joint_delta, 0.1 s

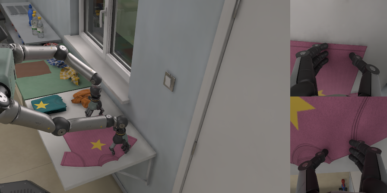R joints 46 -11 -8 39 22 -85 -24, 688 -109 779, 1 0 -100, 97 26 1, 56, tips 0 -37 145, 23 36 147, 0 36 147, -23 35 146. L joints 81 30 -111 70 -63 1 -33, 592 244 779, 0 0 -100, 97 26 0, 56, tips 0 38 145, 23 -36 147, 0 -36 147, -23 -36 147. Torso joints 767. Base. Camera 321 -1327 2049, 31 77 -55, 95 -29 12

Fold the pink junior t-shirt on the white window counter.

R500500502495499505501501t500500499i500501501m500501500r500499500 L497501499502505495501499t500500500i500499501m500499500r500499500
